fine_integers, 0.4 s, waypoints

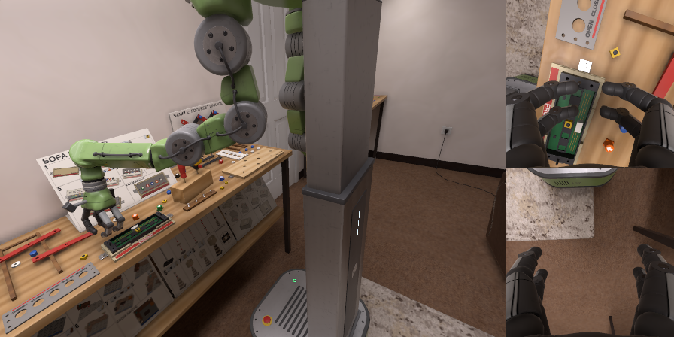R 68 -425 624, -1 0 -100, 100 -1 -1, 126, tips 18 -74 147, 18 74 147, -18 74 147, -18 -74 147. L 477 488 880, -6 18 -98, 96 27 -1, 27, tips 18 22 130, 18 -22 130, -18 -22 131, -18 22 131. Base. Camera -275 609 1330, 60 -68 -43, -78 -62 -9
6760,-42460,62425,-22264,-22133,98,12610,1842,-7386,14666,1842,7368,14672,-1842,7369,14672,-1842,-7368,14672,47683,48770,87959,-18054,-23679,-1584,2730,1844,2163,13050,1842,-2168,13037,-1842,-2212,13081,-1842,2160,13072,0,0,0

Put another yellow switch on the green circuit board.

6756,-42416,62429,-22267,-22147,82,12610,1842,-7381,14669,1842,7362,14675,-1842,7362,14675,-1842,-7362,14675,49394,52704,87509,-24200,-18063,-2109,2741,1844,2170,13051,1842,-2165,13030,-1842,-2222,13073,-1842,2170,13064,-17,-18,-1
